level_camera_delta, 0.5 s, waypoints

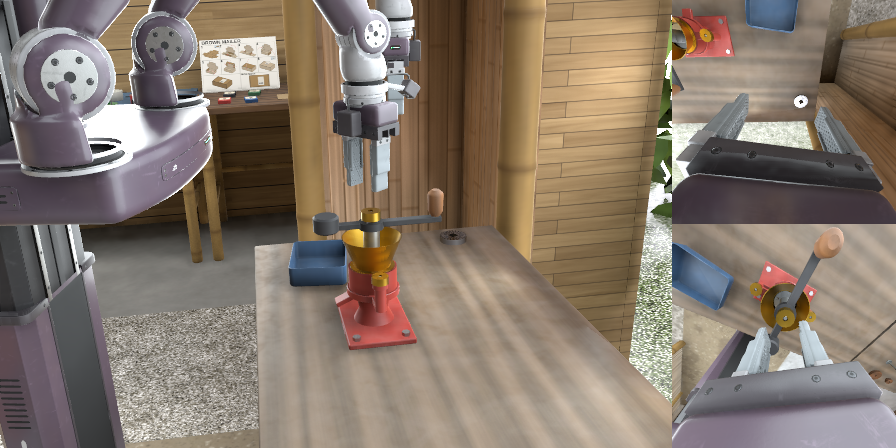R 35 299 1006, 0 100 0, 70 0 -71, 42. L 104 228 1272, -1 100 0, 8 0 100, 94. Base. Camera 552, -2 35 94, 100 5 0

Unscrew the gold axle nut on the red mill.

R499506500500499500500 L500505500500500500500 B500500500
